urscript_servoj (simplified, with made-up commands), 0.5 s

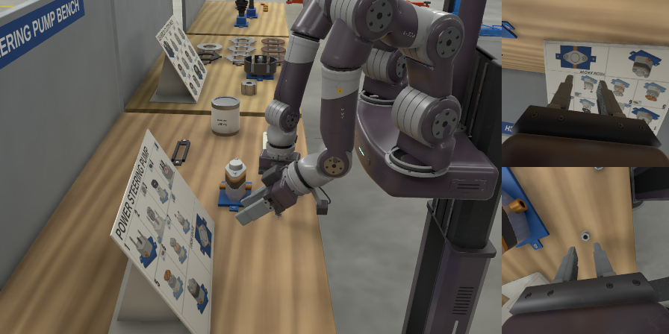R joints -40 33 30 99 1 18 -41, 340 44 59, 0 1 -100, -99 17 0, 32. L joints 25 9 49 124 -34 -51 -1, 414 247 148, 75 -13 -65, 17 99 0, 45. Torso joints 865. Base. Camera 394 1160 729, 1 -89 -46, -100 -3 2
right: servoj([-0.6914, 0.5727, 0.5245, 1.7270, 0.0089, 0.3081, -0.7192])
right: rq_move(169)
left: servoj([0.4364, 0.1647, 0.8491, 2.1630, -0.5926, -0.8942, -0.0228])
left: rq_move(132)
set_torso([0.865])
set_base([0.000, 0.000, 0.0000])

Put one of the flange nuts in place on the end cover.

right: servoj([-0.6869, 0.6330, 0.5558, 1.7008, 0.0105, 0.2429, -0.7257])
set_base([0.000, 0.000, -0.0002])
